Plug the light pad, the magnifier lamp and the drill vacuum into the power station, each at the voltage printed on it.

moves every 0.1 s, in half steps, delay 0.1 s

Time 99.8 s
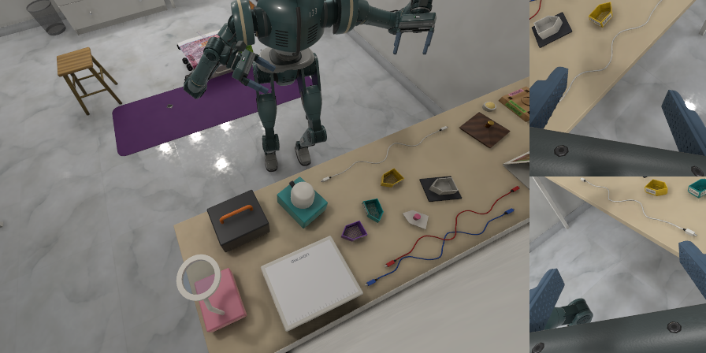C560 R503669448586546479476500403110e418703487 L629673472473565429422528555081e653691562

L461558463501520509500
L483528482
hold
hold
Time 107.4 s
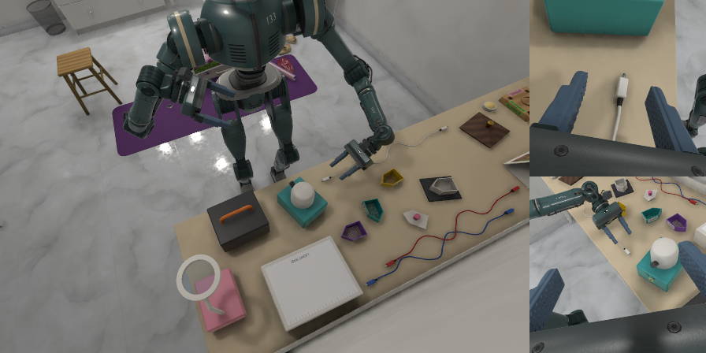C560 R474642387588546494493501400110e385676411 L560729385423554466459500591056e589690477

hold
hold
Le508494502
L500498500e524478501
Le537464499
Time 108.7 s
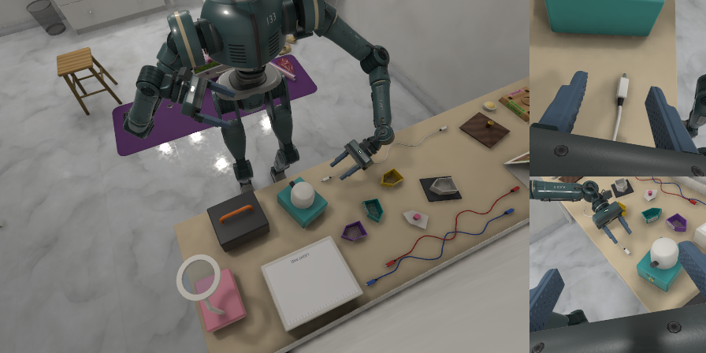C560 R474642387588546494493501400110e385676411 L560729385423554466459500591056e603670473

Le514462482
Le512462481
Le508464480
Le507464479
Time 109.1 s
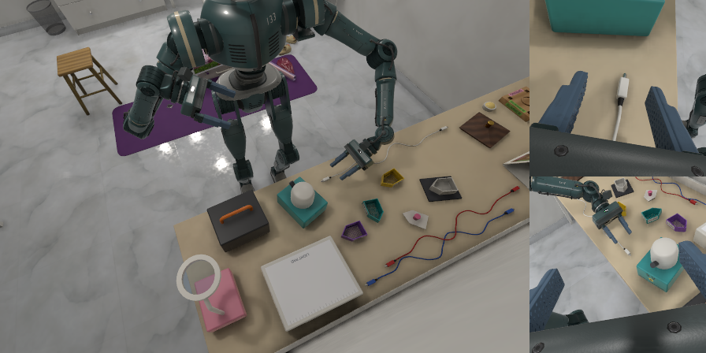C560 R474642387588546494493500400110e385676411 L560729385423554466459500591056e606662469

Le505464478
L498500499e501466476
Le500466475
Le498466474
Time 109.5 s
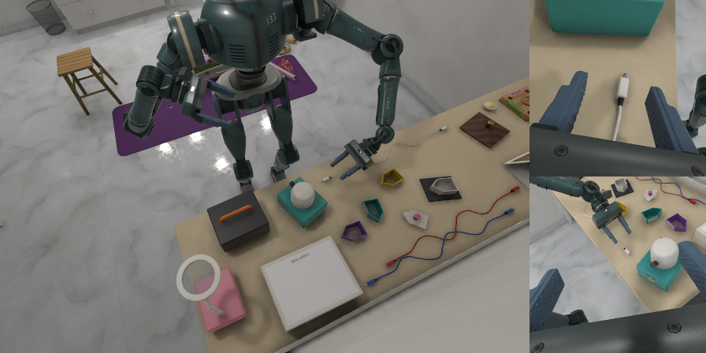C560 R474642387588546494493501400110e385676411 L560729385423554466459500591056e606655465

Le497468471
Le495466475
Le493470474
Le491472470
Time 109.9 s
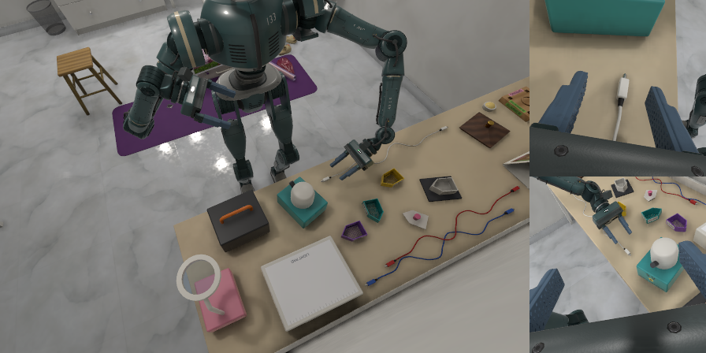C560 R474642387588546494493500400110e385676411 L560729385424555466459500591056e605648459

Le489474469
hold
hold
hold
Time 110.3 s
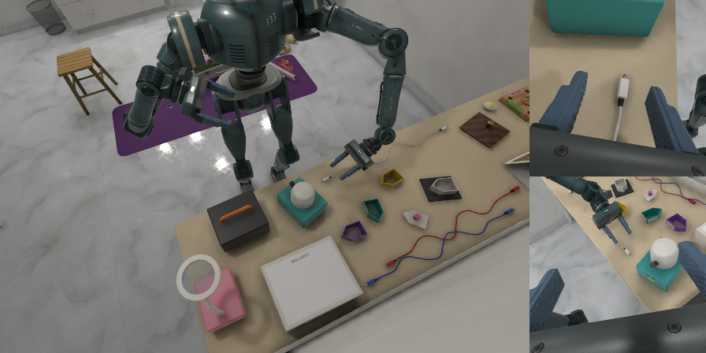C560 R474642387588546494493501400110e385676411 L560729385423555466459500591056e604644456

L484520501500500500474
L468542501500502500500e490544497
L462550503e488554498
L470546500500502500500
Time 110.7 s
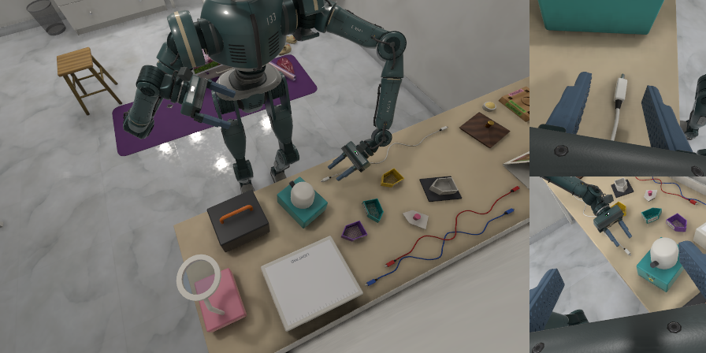C560 R474642387588546494493501400110e385676411 L556735385423554467460500592040e602651455

L480536499
L488526498
L496514498
hold
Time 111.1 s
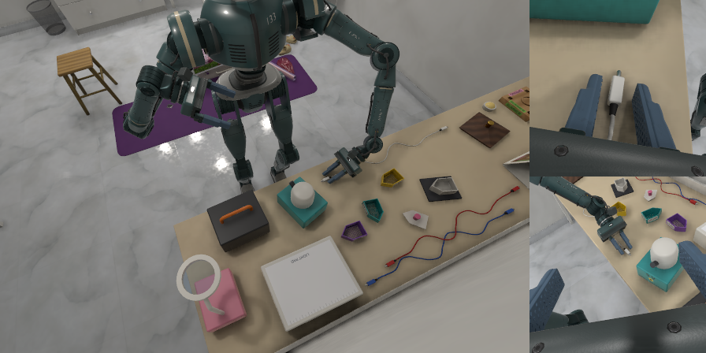C560 R474642388588546494493500400110e385676411 L552741385423554467461500592030e600656454

hold
hold
L500504500500500500469
hold
hold
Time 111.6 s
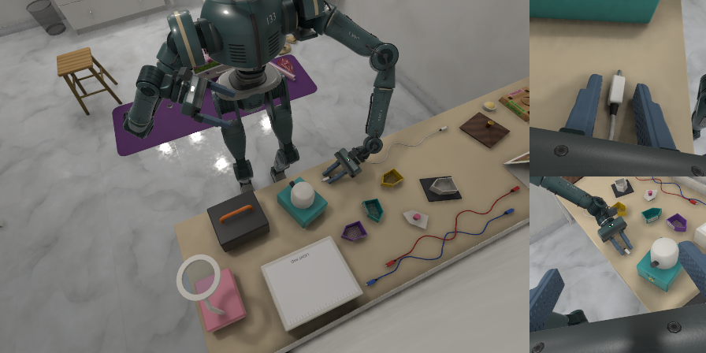C560 R474642388588546494493500400110e385676411 L552741385422554467461500592020e600656454

hold
hold
hold
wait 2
R524528476500496500460 L506460492501494498500
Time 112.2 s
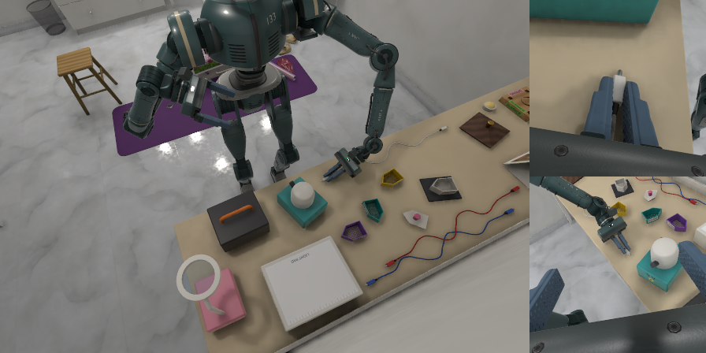C560 R474642388588546494493500400110e385676411 L552741385422554467461500592011e600656454

R547556452501490503460 L508420484501488498500
R557570442501488503460 L500416482500478500500
R557570442498488504460 L483442489499468502500
R559570443498490504460 L475462492499462502500
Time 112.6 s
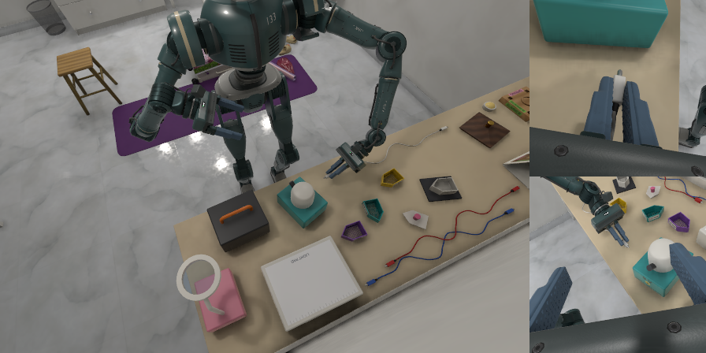C560 R484653379588548500500501400085e393681408 L552728382427555459451500587011e606646460

R560570441499490502460 L472474492500462500500
R557572442501490503460 L472482492500462500500
R556574444500490504468 L471484494500464500500
R556576448498490504500e559516486 L473484495500464500500
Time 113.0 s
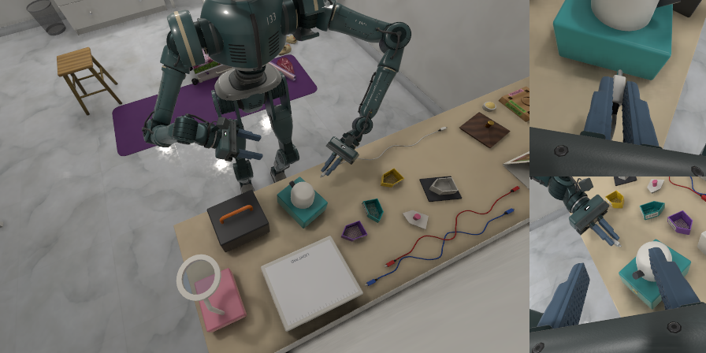C560 R497670366586550508509501400045e404683404 L546722381443554438426500568011e609647466

R557580451499490502500 L473484495500462500500
R557582455499490502500 L475486496500462500500e494562529
R555584459499492502500 L475484496500462500500
R553582462499492502500 L475484496500462500500
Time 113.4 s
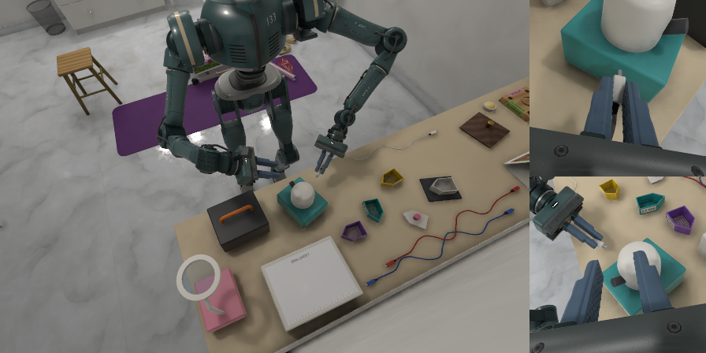C560 R508685358585552514516500401031e417686401 L541719380459555427413500549011e608658471

R556580466499492502500 L473484495498462499500
R563564479 L474486498500462500500
R566548494499498502500 L472488501500462500500
R559536504 L470490505500462500500
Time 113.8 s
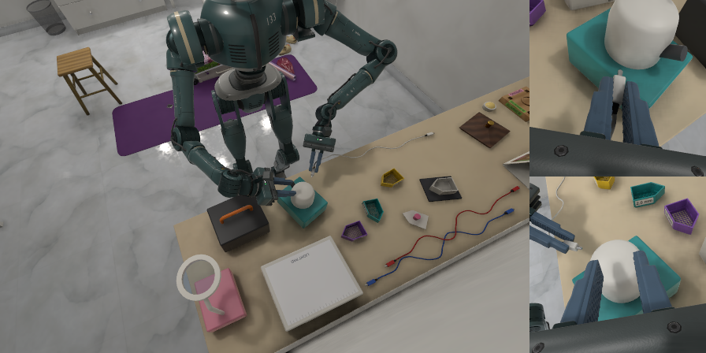C560 R522701353583553519522500402031e429685399 L534716379484555418402499519011e602669468

R546528506 L469492507498462499500
R527526505 L465496511500460500500
R510522503 L460500515501462498500
R499516502 L456504520501462498500
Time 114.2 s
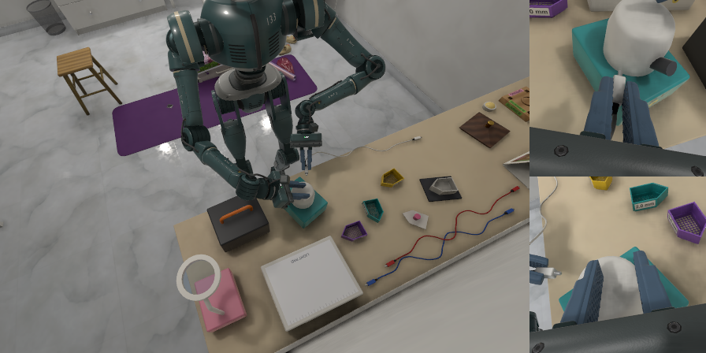C560 R529706354583553518522500402031e434686400 L527715381507555416400500492011e591680461

L458508521500462500500
L459514519500460500500
L462516516500462500500
L466516509500462500500
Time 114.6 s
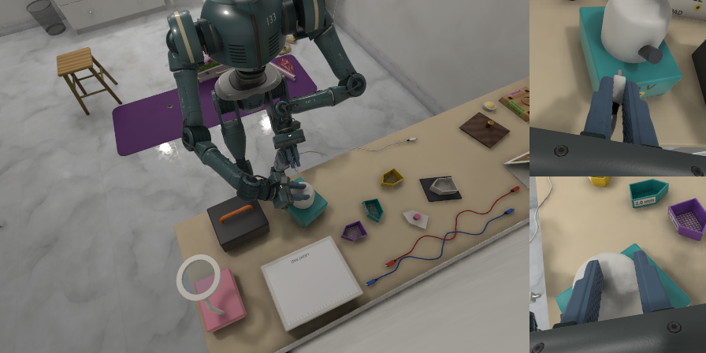C560 R529707354583553518522500402031e434686400 L518717385529554421406499465011e573690454

L467520503500462500500
L466528496501462498500
L468536492501466498500
L475546487500476500500
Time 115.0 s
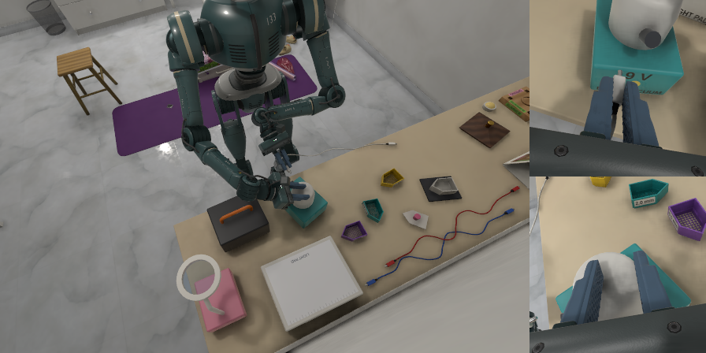C560 R529707354583553518521500402031e434686400 L511722385550554432419500441011e554695450

L484552483500488500500
L489554478
L490552479500500500500
L493534487
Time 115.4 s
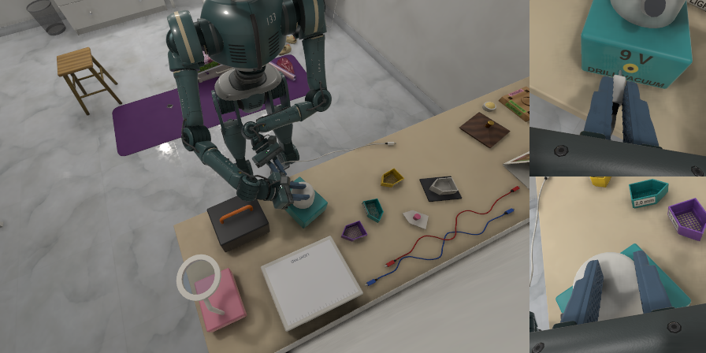C560 R529707354583553518521500402031e434686400 L508733381554554435423500436011e546697450

hold
hold
hold
hold
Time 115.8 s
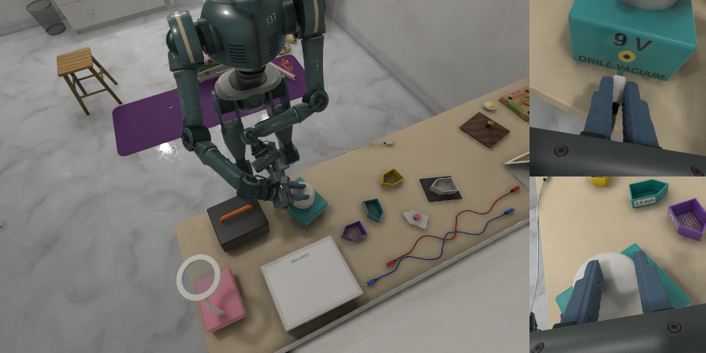C560 R529707354583553518521500402031e434686400 L508735380553554435423500437011e545697450

hold
hold
hold
hold
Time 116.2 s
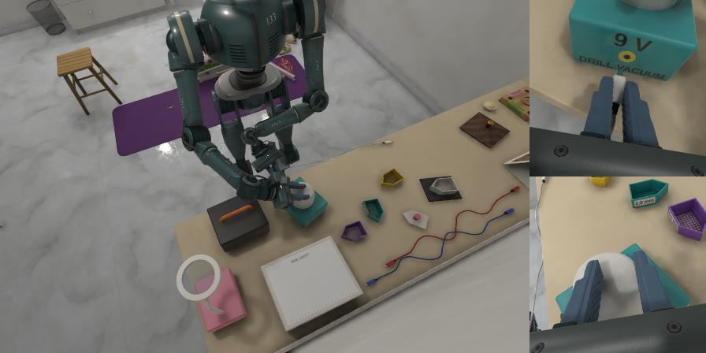C560 R529707354583553518521500402031e434686400 L508735380553554435423500437011e545697450

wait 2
R501506498 L503500490
R501514498 L507500481
R500516500 L508500480
R499522502 L508500484
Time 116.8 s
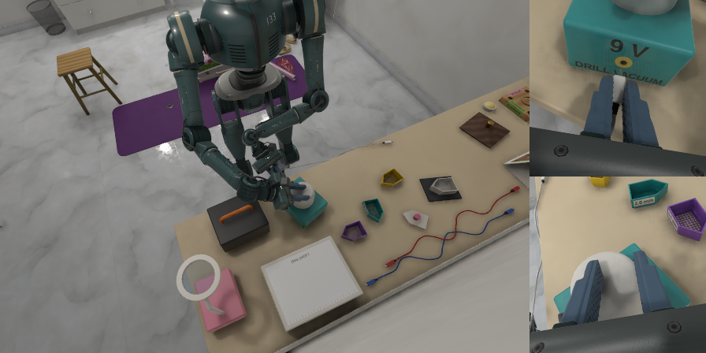C560 R529708353584552518521500402031e434686400 L509735377554554435423500437011e545696449

L509500487
L512500486
L513502484500500500500
L514502482
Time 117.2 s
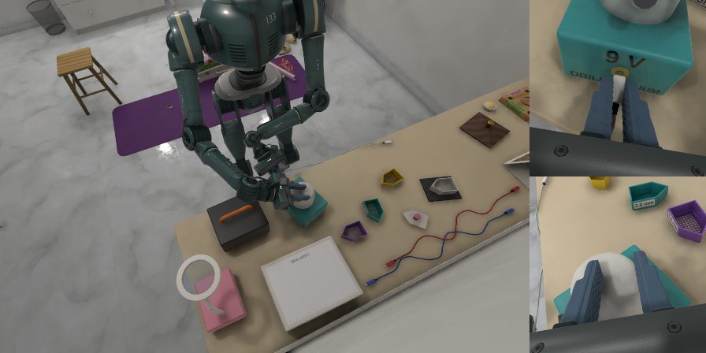C560 R529708354584551518521500402031e435686401 L510734375553554435423500437011e546695448

L517502480
L518502478
L516502481
hold
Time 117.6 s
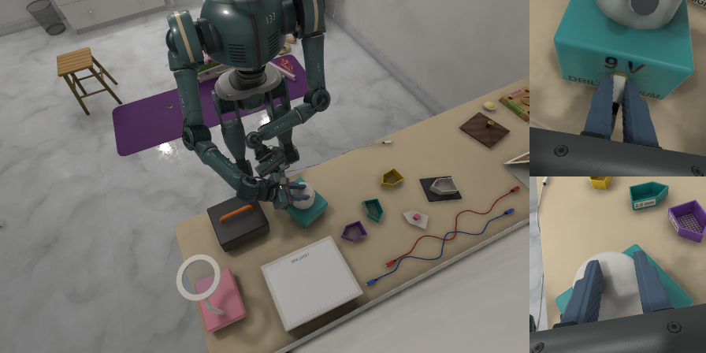C560 R529708354584551518521500402031e435686401 L511734374553555435422500437011e547695448

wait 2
L505500494
L501500498
L500500500
hold
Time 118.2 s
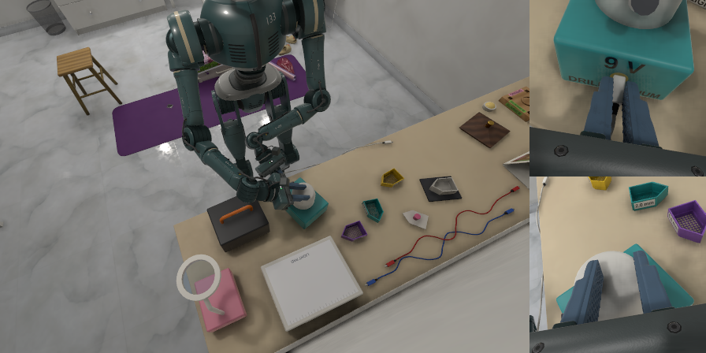C560 R529708353584551518521500402031e435686401 L511734373553554435422500437011e547695448

hold
L500498500498500499515
hold
hold
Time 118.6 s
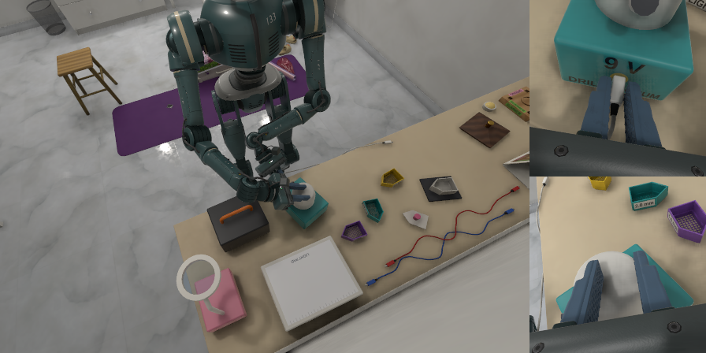C560 R529708354584551518521500402031e435686401 L511734374553553434422500437026e547695448

hold
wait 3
L499502497
L499504497
hold
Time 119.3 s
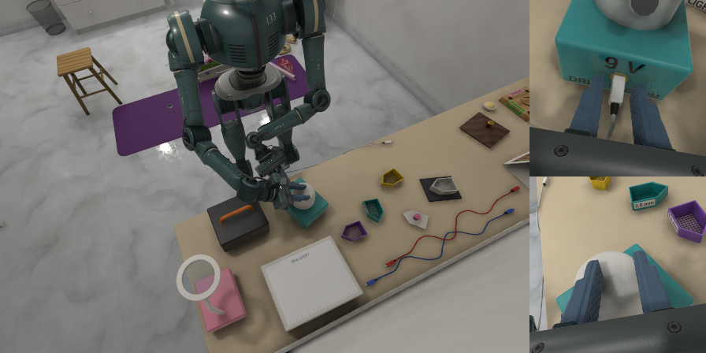C560 R529708354584551518521500402031e435686401 L511734374553553434422500437026e546695448

hold
hold
R497480501e499496497 L505460503502498501516
R497442501e497488489 L516422508
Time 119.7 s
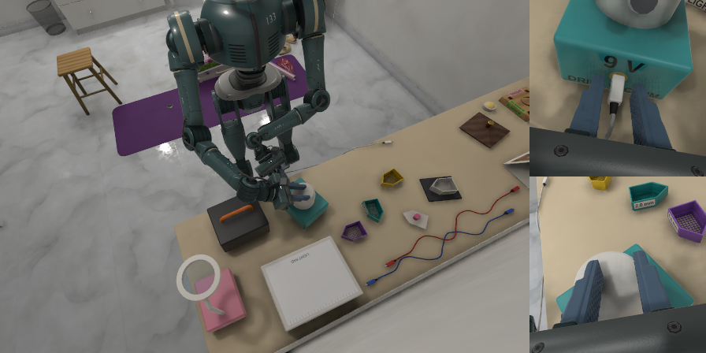C560 R529705354583552519521501402031e434686401 L512729374554554435423500436030e547695448

R503438499 L553428507500494500500
R499474502 L589462506500490500500
L610484501500486500500
L613488500500486500500
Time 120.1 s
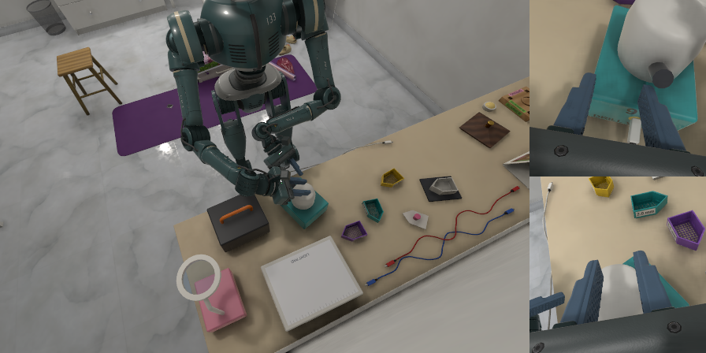C560 R529699354583553518521500402031e434684399 L527721375557554438427500432042e560692449

L610490505500486500500
L610490510500486500500
L613494516500484500500
L611496524500482500500
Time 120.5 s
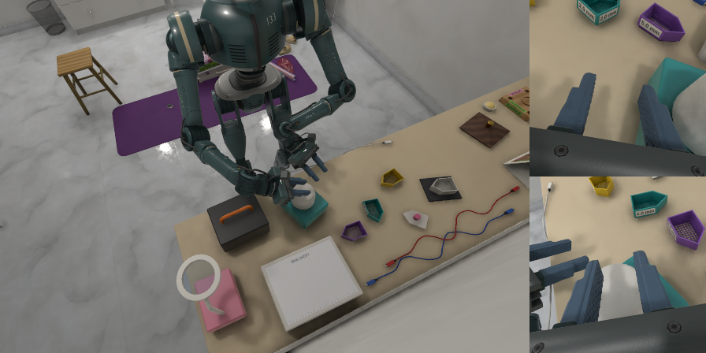C560 R529699354583553518521500402031e434684399 L554719377564554446436500424042e574690455

L608502536502478501500
L603504545502476501500
L598508555500474500500
L594512562500472500500
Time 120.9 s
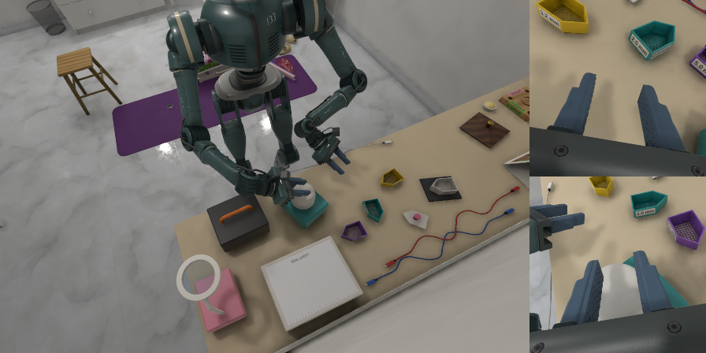C560 R529699354583553518521500402031e434684399 L575721388572555458450499413042e585688465

L593514569502472501500
L590514569502472501500
L589514571500470500500
L587514570500470500500
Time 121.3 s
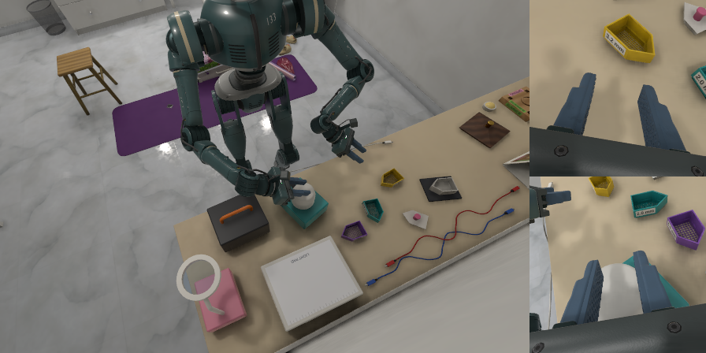C560 R529699354583553518521500402031e434684399 L592723400578556472466500406042e593686477

L587514570502470501500
L587514572501470503500
L588516573499470502500
L585516571500472500500
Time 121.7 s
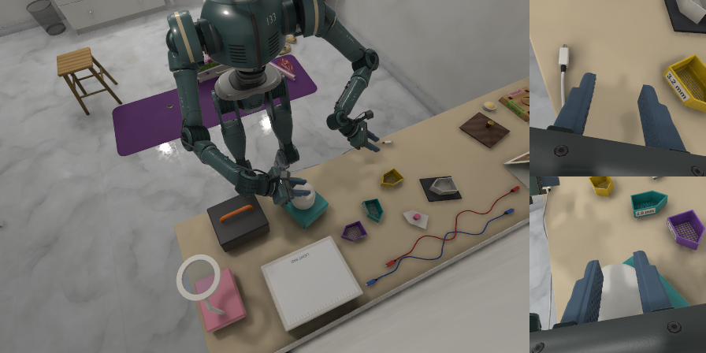C560 R529699354583553518521500402031e434684399 L610726415581557489487500401042e599682487

L571522564500474500500
L550528551499478502500
L525520529
L508508511502496501500
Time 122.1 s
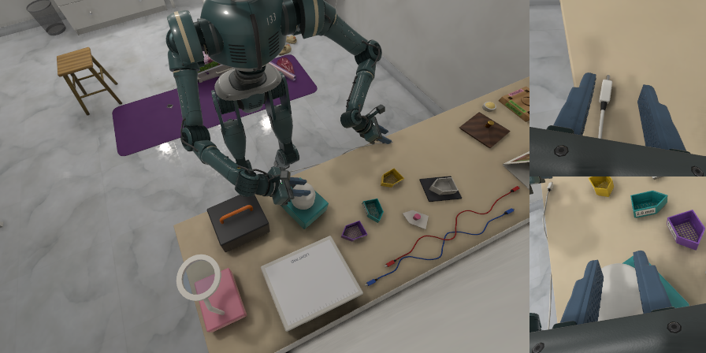C560 R529699354583553518521500402031e434684399 L621731426582558501502499400042e601679494

hold
hold
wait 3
L500498500
hold
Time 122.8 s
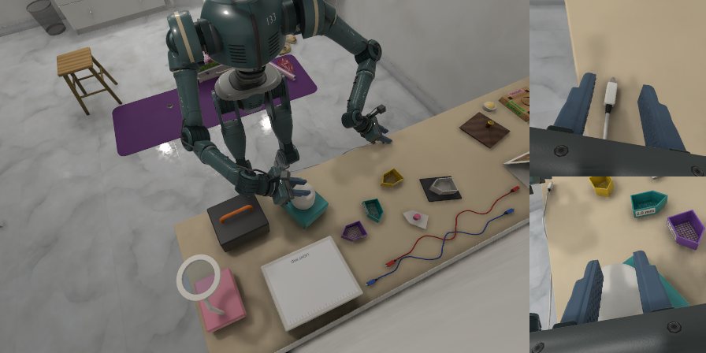C560 R529699354583553518521500402031e434684399 L621731426581558502502500400042e601679493

hold
hold
L505522503500500500488
L513542505500498500500
L513548505
